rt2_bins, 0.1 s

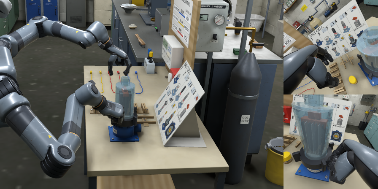R 528 -82 958, 18 43 -88, 93 -37 1, 0, tips 24 43 81, 23 47 124, 6 44 75, -13 40 66. L 603 109 1102, 0 1 -100, -100 10 0, 50, tips 17 -13 124, 27 -80 125, 6 -80 124, -13 -40 67. Camera 25 -1535 1744, 36 84 -39, 93 -37 6

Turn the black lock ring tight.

0 135 120 133 128 128 136 255 128 128 128 128 128 128 128 128 128 128 128 128 128 128 128 128 128 128 122 128 128 128 128 128 128 128 128 128 128 128 128
